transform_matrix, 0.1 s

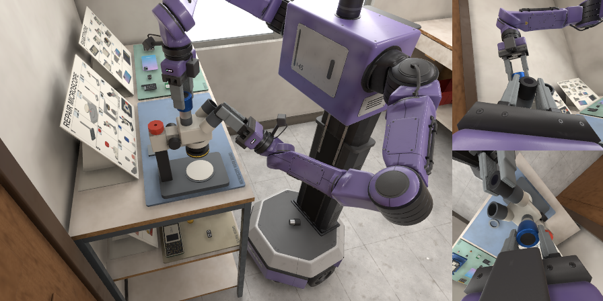R 520 -58 1155, 0 0 -100, 75 66 0, 43. L 429 -6 1119, 54 -64 55, -55 -76 -35, 34. Base. Camera 739 575 1607, -34 -63 -70, -88 48 0
right matrix: -0.661 0.750 0.001 0.520 0.750 0.661 0.005 -0.058 0.003 0.004 -1.000 1.155; gripper: 0.043
left matrix: -0.644 -0.546 0.535 0.429 0.116 -0.762 -0.637 -0.006 0.756 -0.348 0.554 1.119; gripper: 0.034
base: 0.000 0.000 0.000

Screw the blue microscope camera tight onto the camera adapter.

right matrix: 0.002 1.000 -0.002 0.520 1.000 -0.002 -0.003 -0.057 -0.003 -0.002 -1.000 1.155; gripper: 0.039
left matrix: -0.643 -0.546 0.536 0.429 0.117 -0.762 -0.637 -0.005 0.757 -0.347 0.554 1.118; gripper: 0.030
